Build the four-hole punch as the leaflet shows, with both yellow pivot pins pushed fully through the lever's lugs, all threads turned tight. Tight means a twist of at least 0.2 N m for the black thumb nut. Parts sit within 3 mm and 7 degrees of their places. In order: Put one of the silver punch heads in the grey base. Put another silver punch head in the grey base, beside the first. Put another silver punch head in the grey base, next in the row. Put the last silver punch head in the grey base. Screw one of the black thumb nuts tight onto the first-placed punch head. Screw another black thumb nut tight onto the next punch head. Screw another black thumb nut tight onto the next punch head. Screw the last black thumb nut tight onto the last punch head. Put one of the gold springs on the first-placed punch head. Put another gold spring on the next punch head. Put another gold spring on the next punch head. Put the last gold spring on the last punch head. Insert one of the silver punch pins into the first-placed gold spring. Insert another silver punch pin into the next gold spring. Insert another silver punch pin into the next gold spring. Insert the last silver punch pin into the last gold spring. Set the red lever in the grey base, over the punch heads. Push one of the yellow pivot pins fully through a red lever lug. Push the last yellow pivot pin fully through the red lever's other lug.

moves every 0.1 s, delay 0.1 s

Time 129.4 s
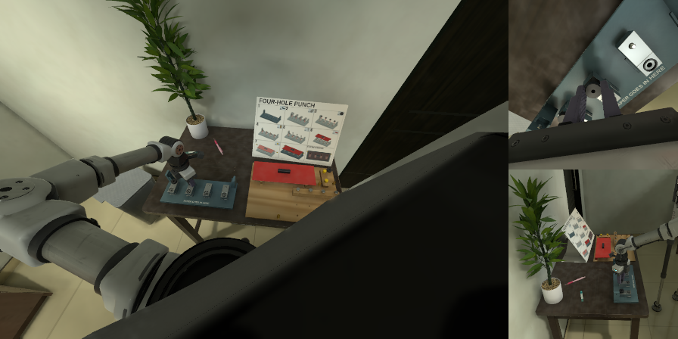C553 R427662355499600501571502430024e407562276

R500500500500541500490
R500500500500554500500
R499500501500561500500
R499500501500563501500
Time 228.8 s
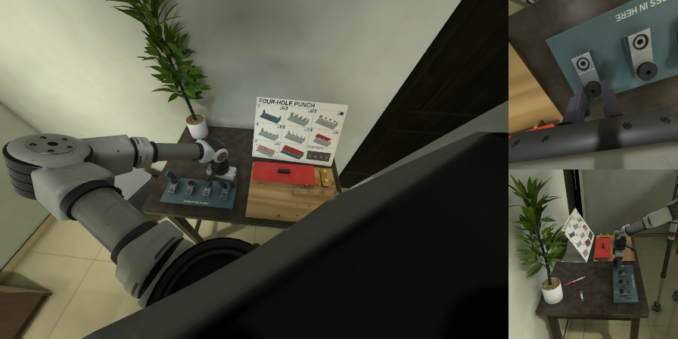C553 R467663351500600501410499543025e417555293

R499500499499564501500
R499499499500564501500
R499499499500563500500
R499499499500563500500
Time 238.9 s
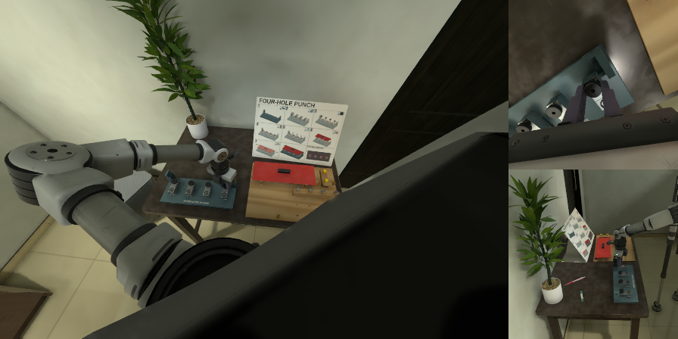C553 R467667350499600501590501456034e415561292

hold
R500497500500494500500
R500489500500480500500
R500485500500464500500
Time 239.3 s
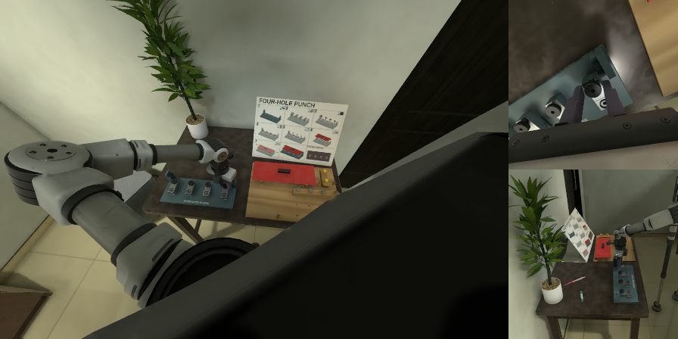C553 R467660351499600501596501473031e416556292

R500490500500452500500e502489499
R500497499500445500500
R500500500500442500500
R500501500500441500500
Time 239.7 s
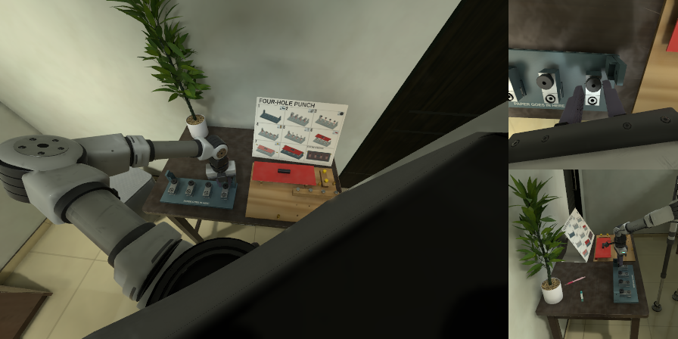C553 R467659350499600501588500548031e416553292

R500501500500441500500
R500500500500441500500
R500500500500442500500
R500500500500442500500
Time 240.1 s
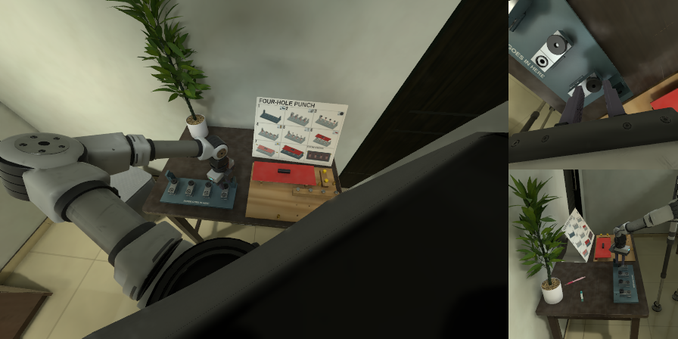C553 R467659350499600500534500594031e417552292

R500500500501441500500
R500500500501441500500
R500500500500441500500
R500500500500441500500
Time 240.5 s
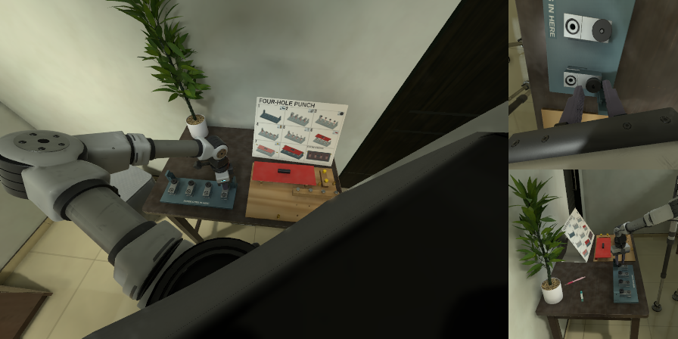C553 R467659350499600501454499589031e417551293

R500500500500442500500
R500500499500442500500
R500500500500441500500e495508496
R500500500500441500500
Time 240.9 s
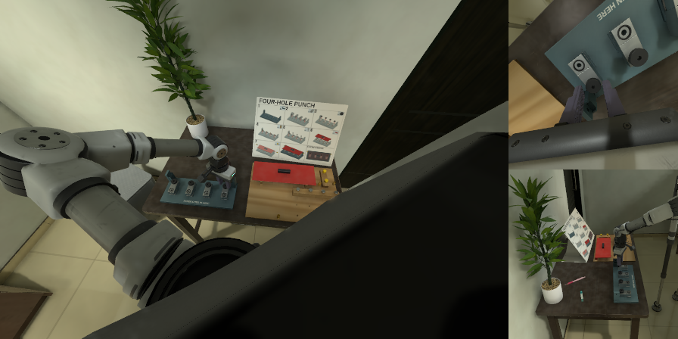C553 R467659350499600501404499527031e417552292

R500500500501441500500
R500499500501442500500
R501500500500442500500
R500500500500441500500
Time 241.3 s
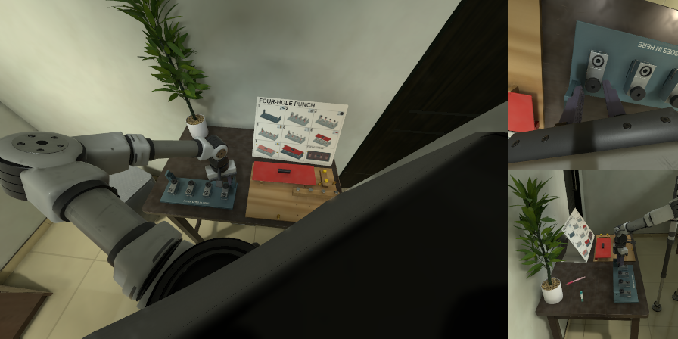C553 R467659350499600501420500439031e417552292

R500500500500441500500
R500500500500441500500
R500500500500442500500
R500503500500445500500e500502501
